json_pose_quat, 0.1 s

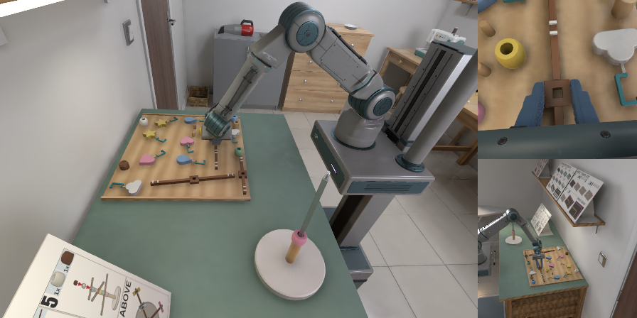R 584 -90 25, 2 -66 -75, -100 -3 0, 29. Base. Camera 587 721 597, -10 -76 -64, -99 6 8
{"arm": {"position": [0.584, -0.090, 0.025], "rotation": [0.246, 0.670, -0.652, 0.255], "gripper": 0.029}, "base": [0.000, 0.000, 0.000]}

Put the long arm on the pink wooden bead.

{"arm": {"position": [0.584, -0.090, 0.033], "gripper": 0.001}}
